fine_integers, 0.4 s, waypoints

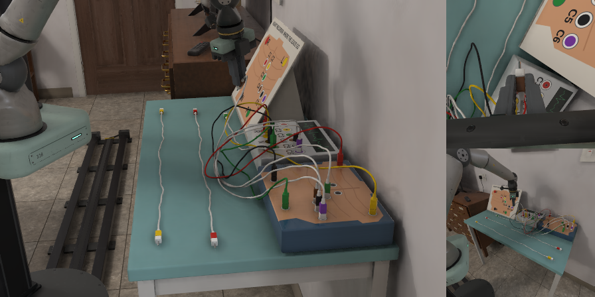R 553 298 185, 6 19 -98, 40 90 20, 11. Base. Camera 1130 -918 567, -42 82 -39, 89 45 -3
55292,29752,18530,6367,30359,3081,1088,0,0,0

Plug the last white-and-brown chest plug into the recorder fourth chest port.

65539,26395,19520,2023,26712,962,0,8,-5,-1
